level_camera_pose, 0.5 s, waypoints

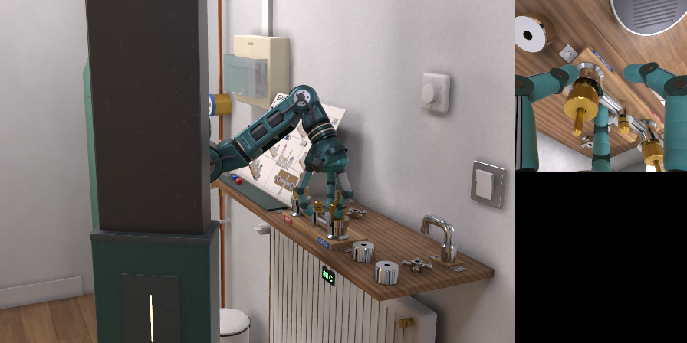R 154 417 1325, 1 100 0, -66 1 75, 56, tips 0 -36 152, 32 18 153, -32 18 152. Base. Camera 1458, 0 24 97, 100 0 0
R539604581501600500434501575056t500500500i500500500m500500500 B500500500

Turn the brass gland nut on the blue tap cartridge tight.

R552604587501600500434501575055t500499500m502499500 B500500499
